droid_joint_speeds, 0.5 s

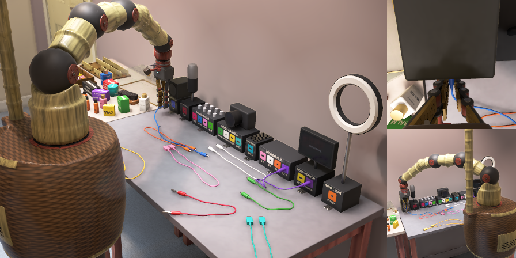R joints -33 65 20 38 0 56 36, 702 443 853, 0 0 -100, -5 -100 0, 11. Torso joints 327. Base. Camera -467 -1245 1697, 56 71 -43, 78 -62 0

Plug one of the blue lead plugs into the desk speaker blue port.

[0.02, 0.08, -0.06, -0.08, 0.00, 0.06, -0.02, 1.00, 0.000, 0.000, 0.000, 0.000]
